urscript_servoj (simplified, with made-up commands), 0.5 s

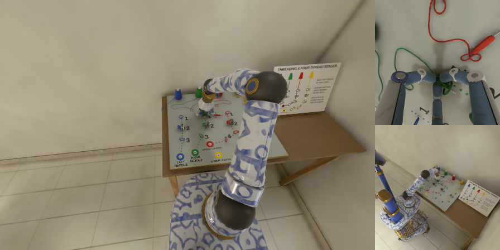R joints 28 41 33 96 -32 39 -162, 609 -32 789, 22 1 -97, -97 -2 -22, 10, tips 0 -12 131, 12 6 132, -11 6 132. Torso joints 412. Base. Head -7 51. Camera 15 142 1430, 62 -7 -78, -11 -99 0
servoj([0.4831, 0.7091, 0.5806, 1.6674, -0.5527, 0.6894, -2.8273])
rq_move(237)
set_thumb([0.000, -0.012, 0.131])
set_index([0.012, 0.006, 0.132])
set_middle([-0.011, 0.006, 0.132])
set_torso([0.412])
set_base([0.000, 0.000, 0.0000])
set_head([-0.1148, 0.8974])

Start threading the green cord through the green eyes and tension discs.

servoj([0.4753, 0.7146, 0.5702, 1.6778, -0.5651, 0.6643, -2.8139])
rq_move(242)
set_index([0.010, 0.006, 0.131])
set_middle([-0.009, 0.006, 0.131])
